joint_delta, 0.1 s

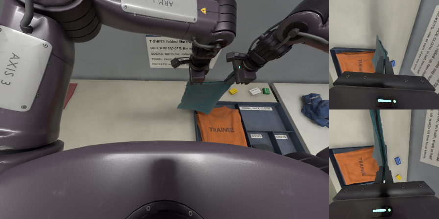R joints 123 68 -117 114 -77 8 -134, 472 -304 377, 20 9 -98, 98 -1 20, 5. L joints 116 -10 -107 80 -72 17 92, 472 -130 377, 20 -2 -98, 98 1 20, 4. Torso joints 912. Base. Head 0 63. Camera 120 -5 783, 45 0 -89, 0 -100 0

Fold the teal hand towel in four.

R500501500500500499500499 L500499500499500500500496 B498448499 E501500
